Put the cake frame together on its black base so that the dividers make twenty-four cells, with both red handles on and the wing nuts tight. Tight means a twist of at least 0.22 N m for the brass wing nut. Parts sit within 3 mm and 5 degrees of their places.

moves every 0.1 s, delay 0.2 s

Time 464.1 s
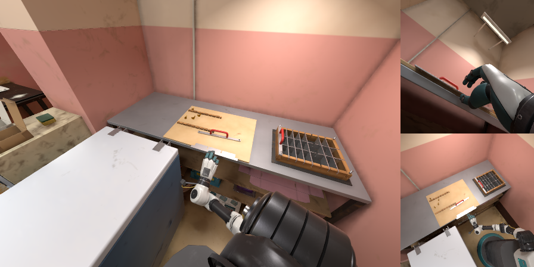C540 R517653386537519591507402518025t515527624i524566625m506566625r490540566l479539559e546634282 E455538

R504500509
R503500508
R503500507
R501499505
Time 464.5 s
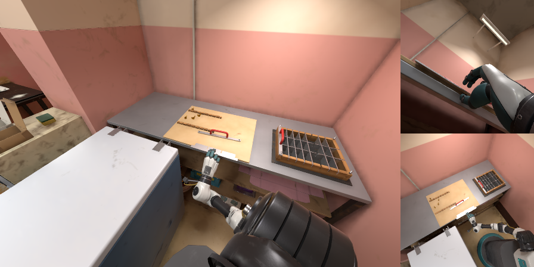C540 R519654390537517591506401516025t515527624i524566625m506566625r490540566l479539559e543633287 E455538

hold
hold
Rt500506500i500495500m500496500
hold
R500499499t500506500i500495500m500496500
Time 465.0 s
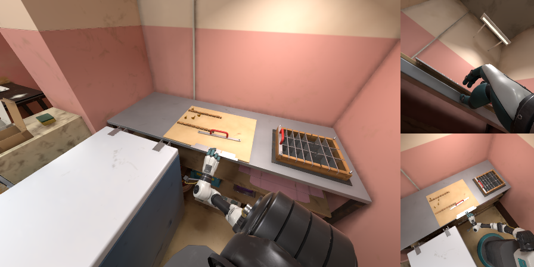C540 R520654392537517591506401516025t515527624i524566625m506566625r490540566l479539559e543632289 E455538

Rt500505500i500495500m500496500
Rt500505500i500495500m500496501
Rt500506499i500495500m500496500
Rt500507499i500495500m500495500
